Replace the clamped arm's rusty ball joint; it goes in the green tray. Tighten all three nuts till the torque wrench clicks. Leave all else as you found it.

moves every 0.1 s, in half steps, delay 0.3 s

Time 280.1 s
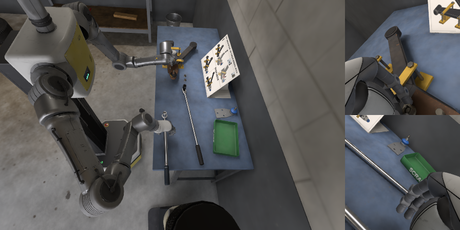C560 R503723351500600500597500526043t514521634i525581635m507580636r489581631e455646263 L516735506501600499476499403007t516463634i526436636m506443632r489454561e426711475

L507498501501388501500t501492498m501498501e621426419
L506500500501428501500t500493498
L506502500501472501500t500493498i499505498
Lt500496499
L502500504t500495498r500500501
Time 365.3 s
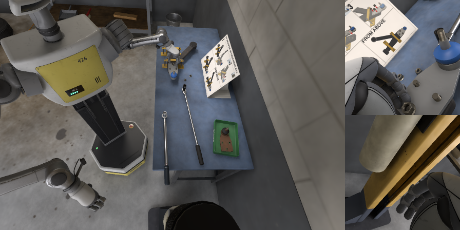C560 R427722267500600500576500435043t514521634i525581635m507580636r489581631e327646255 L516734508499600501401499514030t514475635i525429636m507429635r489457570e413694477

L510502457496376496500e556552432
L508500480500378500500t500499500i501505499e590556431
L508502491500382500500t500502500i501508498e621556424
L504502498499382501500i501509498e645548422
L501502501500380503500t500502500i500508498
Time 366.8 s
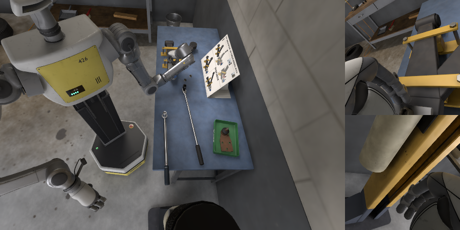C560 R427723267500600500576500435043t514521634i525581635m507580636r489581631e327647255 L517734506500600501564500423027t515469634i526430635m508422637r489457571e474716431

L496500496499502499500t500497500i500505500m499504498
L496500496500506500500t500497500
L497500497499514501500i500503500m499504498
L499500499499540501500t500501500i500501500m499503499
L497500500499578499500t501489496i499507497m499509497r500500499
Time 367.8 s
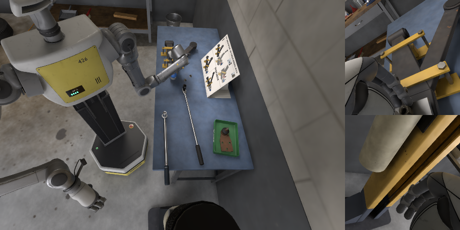C560 R427723266500600500576500435043t514521634i525581635m507580636r489581631e327647255 L517734505499600500509500400013t517462633i526434636m507432633r489457569e453719432

L500500500496618499500t503470487i499527489r500500497
L505500494493618499500t503473489i499524492m500498501r500499497
L511502486491620497500t502480491i499523492m500497501r500499497
L512502476493622499500t499493497i499520493m500497502r500499497e452380633
L505500472493622499500t498501501i502517494m500500501e484374631
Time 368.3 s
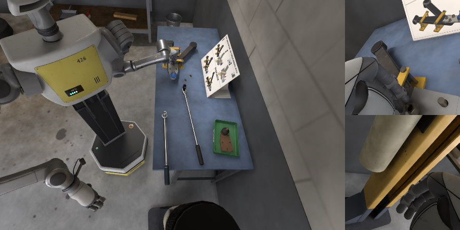C560 R427722267500600500576500435043t514521634i525581635m507580636r489581631e327646255 L515734509498600503420500439002t518453631i524430638m506440630r489457565e414701467

L503500467492622500500t498501502r500499498e524410603
L500500462490624502500t498502502i503513496m500500501r500499498e561462566
L500502456490626502500t498509504i504506499m500495502r500499497e584480554
L493500466493588502500r500499498
L484504474494540503500t498502502i501509497m500499500r500499500
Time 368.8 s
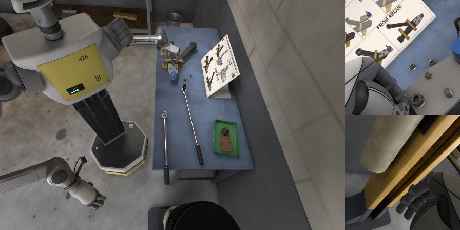C560 R427722268500600499576500435043t514521634i525581635m507580636r489581631e327646255 L517734510500600503407499536000t520445628i522437636m506438632r489455561e414678494

Lt499496499i499511496
Lt500494498i499510497
L476512488t500494498
Lt500495498i499509497
Lt499497499i499509497m500499500
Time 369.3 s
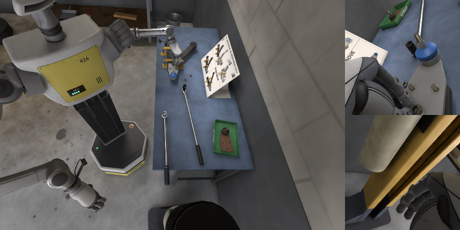C560 R427723266500600500576500435043t514521634i525581635m507580636r489581631e326646255 L520733507502600502435500576000t518453632i525440635m506435633r489454560e423674500

Lt499498500i499508498m500498501
L494496500500500500500t499498500
Lt499498500
Lt499498499
L492502500t499501500r500500501
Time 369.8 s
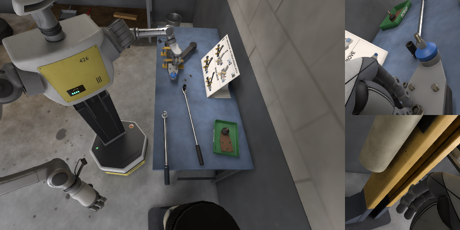C560 R428723267500600500576500435043t514521634i525581635m507580636r489581631e327646255 L520733507502600501435500576000t518453632i526439636m506434633r489454560e423674500

Lt499500500r500501502
L489504500499498501500t499500500r500501503
L480510498499486504500t499500500r500502504
L473516494t499500500r500501504
L473518491499534504500t499500500r500501504
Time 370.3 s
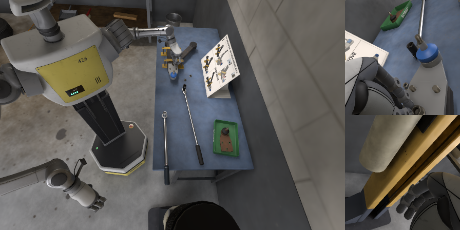C560 R428723266500600500576500435043t514521634i525581635m507580636r489581631e327647255 L520732507502600501435501576000t518453632i526442636m506433634r489454561e423675500

L474518492497586506500t499499500
L476518494499612507500t499499500
L476518499500618506500t500497499r500500501
L480518503502620504500t500494498m500501500
L482518508502608504500t500492498i500504499
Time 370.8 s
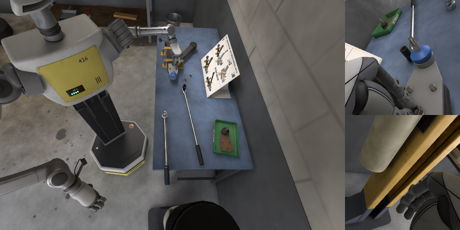C560 R428723266500600500576500435043t514521634i525581635m507580636r489581631e327646255 L520732506502600500462501592001t518456633i525444635m506433634r489456567e433669506

L483518512502568504500t501491497m500502499r500500499
Lt501490496i500505498
Lt501489496i499506498m500502499
Lt501488496r500500499
Lt501488496i499506498
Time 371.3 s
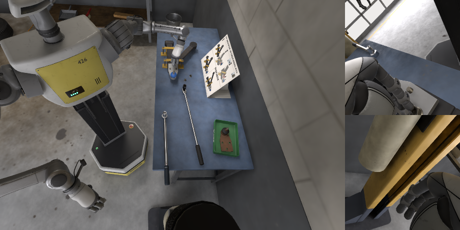C560 R427723266500600500576500435043t514521634i525581635m507580636r489581631e327647255 L519732504501600499541500591001t517457634i525444635m506435633r489456567e450663510

Lt500494498i500500499m500499501r500500501
L485520516503496503500t499505500i501489501m500495502r500501504
L485518516503488503500t498512500i501492499m501494502r500501505
L488518513501470501500t498514501i501488500
L493518507500434500500t497517503i501485502m500497501r500500502
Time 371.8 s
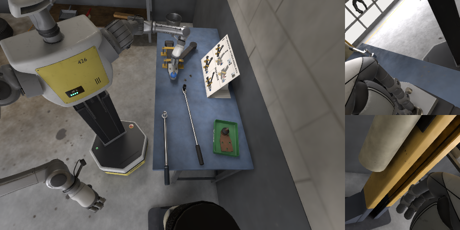C560 R427723266500600500576500435043t514521634i525581635m507580636r489581631e327647255 L519732504501600499541500591001t517457633i525443635m506436633r489456566e451663510

L497516503500402500500t498512502i501484503
L500502500500386500500t500502500i500493501e398542465
L497496500501382499500t500498500i500501500e391554447
L494498500500380497500t501496500i500504500e394576423
L494498500500380497500e403580411
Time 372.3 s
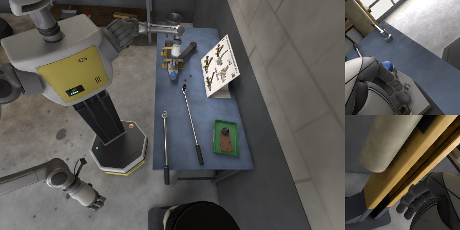C560 R428723267500600500576500435043t514521634i525581635m507580636r489581631e327647255 L517735506499600500490500600029t515473635i526426635m507430635r489457571e435669507

L497500500501382499500
L499500501501382499500
L500500497501382499500
L498502490500382497500e495600366
L499502480500382497500t501493498i500501500e531610353
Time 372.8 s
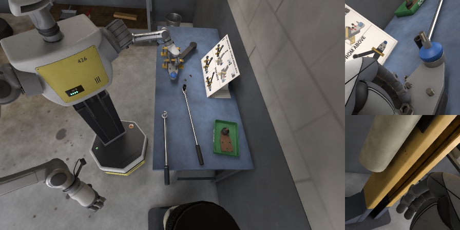C560 R427723266500600500576500435043t514521634i525581635m507580636r489581631e327647255 L516734507499600500409499542027t515473635i526429635m506429635r489457571e413686487

L501502470499382499500t501493498e570614341
L507502460496378499500t501494498e603602347
L510500463499376499500e623582363
L504500490501376501500t500501501e630556397
L500504503500378503500e638538418
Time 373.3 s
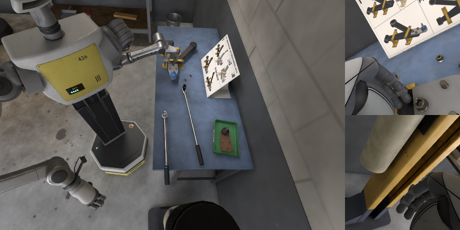C560 R427722268500600499576499435043t514521634i525581635m507580636r489581631e327646255 L516734508500600500416500446023t516468634i526429636m506429635r489457571e422710453

L500502508500378503500t500502501
L500502506500378503500t500501500
L501500501502378504500e670490445
L501498499502388504500e682472435
L503498494500428506500e630472449
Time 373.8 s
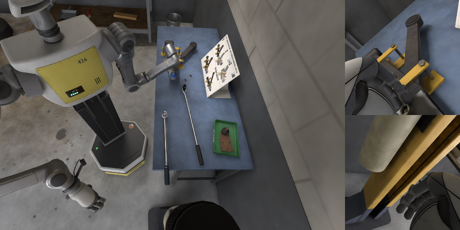C560 R427722266500600500576500435043t514521634i525581635m507580636r489581631e327647255 L517734506502600499506499400023t515468634i526430635m506429635r489457571e456719433

L498500493499470504500m500505498
Lm499510497
Lm499512496
L496500496m498513496
Lt500499500i500502500m498507497
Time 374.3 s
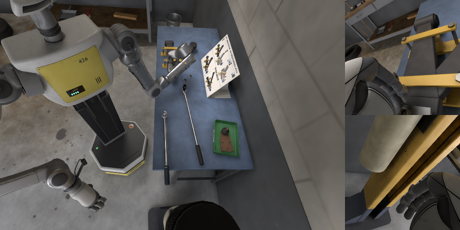C560 R428723266500600500576500435043t514521634i525581635m507580636r489581631e327646255 L517734506501600500564500423027t515469634i526430636m508421637r489457571e481715424

Lt501496500i500505500m498505498e508498491
Li500505500m499504498
L496500496499500501500i500506500m499504499e514496483
L496500496499504501500t501497501m499504499e515496478
L496500496500510500500t500497499i500502499m499506498e513496474
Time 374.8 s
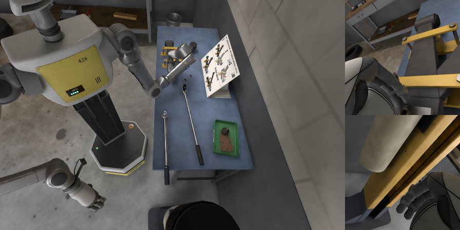C560 R427723266500600500576500435043t514521634i525581635m507580636r489581631e327647255 L517734506500600501564500423024t516467634i526433636m508421637r489457571e481715423

L494500497500524500500t501486495i499506497m499512496r500500498e499500472
L496500499499558501500t503474489i497512495m498518494r500500497
L496500499499592501500t503469485i497516493m498520492r500500497
L492498500500612500500t503470486m499517493r500500497
L489498500499618499500t503470487i497518493m500514495r500500497
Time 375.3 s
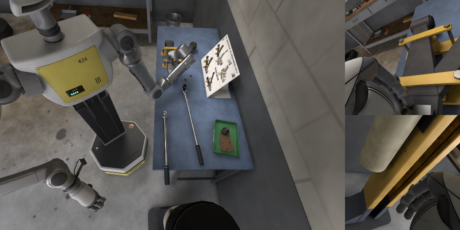C560 R427723266500600500576500435043t514521634i525581635m507580636r489581631e327646255 L517734506500600500553500415018t516463634i526436635m508423636r489457570e480715418

L489498503499620499500t503472487i496522491m500506498r500500497e393514532
L492500503499620499500t503471487i496526490m500505499r500500497e436506525
L496500502497620497500t503471487i497526490m500502499r500499497e464500532
L504502498497620497500t503473488i498526491m500501500r500499497e457496564
L508502494497622500500t502477490i498526492m499500500r500499497e435488601
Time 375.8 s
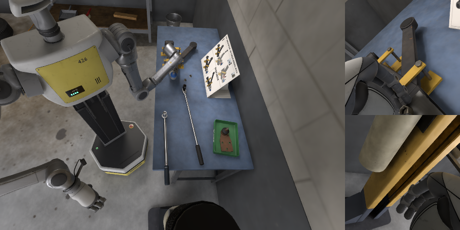C560 R427723266500600500576500435043t514521634i525581635m507580636r489581631e327647255 L516734506499600501459500409012t517462633i525428637m506438631r489457565e455720423

L511500488496624499500t501482492i500524492m500499500r500499498e430478624
L509500478494624500500t500488495i500524492m500501500e431462638
L505500472493624502500t498498500i502521493r500498499e445452637
L500500465493626502500t498500501i502518494e470444631
L499500466494626500500t498498500m500500501e476426639
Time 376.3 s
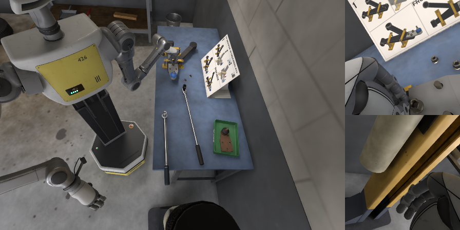C560 R427722268500600500576500435043t514521634i525581635m507580636r489581631e327647255 L516734511500600503401500487000t521440625i521432637m506439631r489455561e440715449

L491504475494624503500t498499500i499515495e469396661
L482506481494622503500t499499500i499511497m500498501e485378656
L476508488496620504500t499500501i499509498e517376637
L473508494496618504500t498502502i499507498m500497502e547390608
L473508499499618504500t498504502i500506498m500497502e562392589
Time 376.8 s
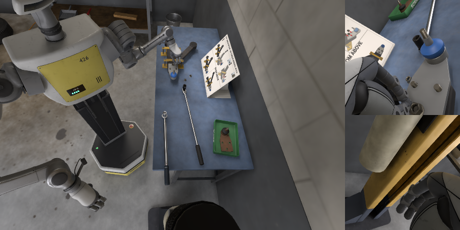C560 R428723266500600500576500435043t514521634i525581635m507580636r489581631e326646255 L521733507501600503442499581000t520446629i525440635m506440631r489453560e436693487

L473508505499610504500t498506503i500505499m500496502e566404567
L474510514499570504500t498508503i499504499m500496501e544438538
L475508518499528504500t498510504i499503499r500501502
Lt497511504m500498501r500501503
Li500502499m500498501r500502504
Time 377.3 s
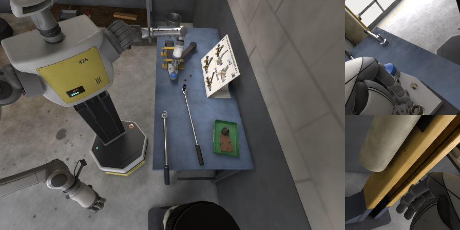C560 R427723266500600500576500435043t514521634i525581635m507580636r489581631e327647255 L520733503502600500537500593000t519447630i526441636m506436634r489453560e450669507

Lt498511504r500501503
L477510522504498504500t497514504i500499499r500501504
L477510522504496504500t496519505i500494500m501498501r500501505
L477510522504488504500t496522504i501489500m501497500r500501506
L477510522502472504500t496523505i500491500
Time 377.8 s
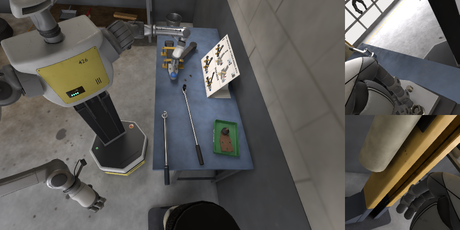C560 R427723266500600500576500435043t514521634i525581635m507580636r489581631e327647255 L520733503502600498542501591000t519447630i526440636m506432635r489455565e451668507

L477510525502438504500t495527506
L475510523502404504500t495529506
L474510522502384504500t494532506
L469512518502380504500t494533505
L487504505500380500500t499508501e395552437
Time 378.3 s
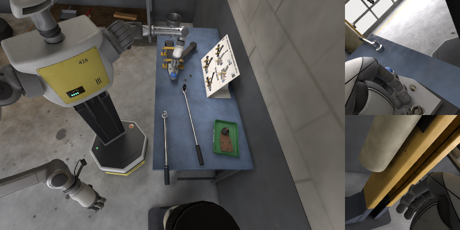C560 R428723266500600500576500435043t514521634i525581635m507580636r489581631e327646255 L520733504502600499513501599006t519452629i526430635m507429635r489456571e442672506

L498498496500380500500t501491500e406558422
L501500496501380499500t502486499
L500500497501380499500t502489499m499501500e437576394
L499500501501382499500e467592378
L498500496500380497500t501492499i500501500m500501500
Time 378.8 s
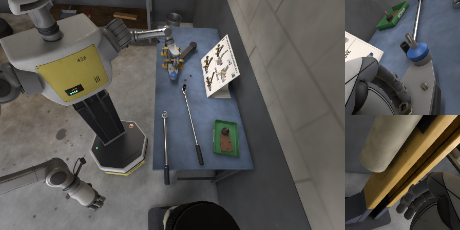C560 R427723267500600500576500435043t514521634i525581635m507580636r489581631e327646255 L516735506499600499421500561032t514477635i526429635m507429635r489456571e417684490

L498502484499378499500t502486497i499504499m500503499r500500498
L499502472497378500500t502482496i499506498m500505498r500500497e538576387
L507502460496380499500t502485497r500500497e565570393
L513500463500380497500t500501501i501497501m500497501r500500502e599572390
L505500489501378501500t499507502i501495502e622564400
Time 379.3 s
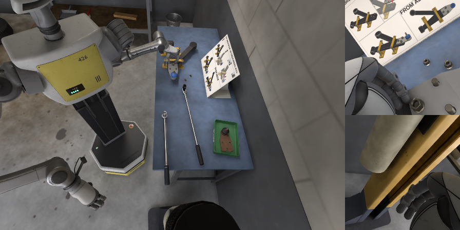C560 R427722268500600499576499435043t514521634i525581635m507580636r489581631e328646255 L515734512499600502407500464024t515472634i525432635m507431635r489456570e416704463

L503502503500378503500t499508502i501495502e636546419
L502502507500378503500t499503501i500498501
L499502507500378503500t500501500
L501498501502378504500i500500499e668502444
L501496499502384504500i500501499e686484431
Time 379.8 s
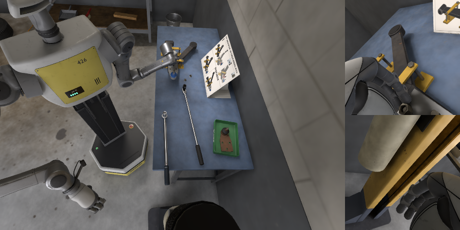C560 R427723266500600500576500435043t514521634i525581635m507580636r489581631e327646255 L517734505501600499483499401024t515470635i526429636m507429635r489456571e445718439

L501498496502422504500e638480443
L500502494500466506500m500505499
Lm499510498
Lm498512497
Lt500498500m498507497
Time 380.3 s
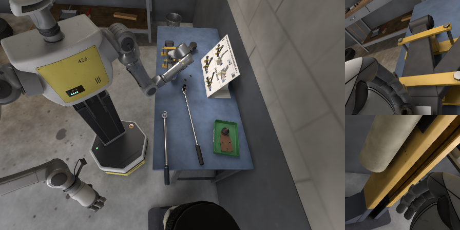C560 R428723266500600500576500435043t514521634i525581635m507580636r489581631e327647255 L517734506501600500563499423028t515470634i526429635m508421637r489456571e477716427

L497500494t501495500i500504500m498505498
Lm499504498e509496484
L496500496500500500500t501496500i500504500e515496478
L496500496500502500500t501496500i500504500m499504498e515496478
L494500497500508500500t500498500i500504500e509500478
